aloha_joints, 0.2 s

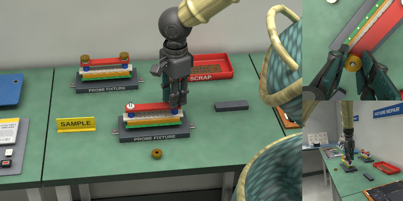R joints 150 19 23 116 -37 -48 136, 647 -152 111, 0 1 -100, 99 -12 0, 25. Torso joints 478. Camera -243 524 963, 66 -44 -61, -57 -82 -3
[2.625, 0.337, 0.407, 2.025, -0.652, -0.836, 2.382, 0.22, 0.478]

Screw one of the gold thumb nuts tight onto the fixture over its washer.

[2.624, 0.334, 0.408, 2.022, -0.653, -0.845, 2.375, 0.36, 0.478]
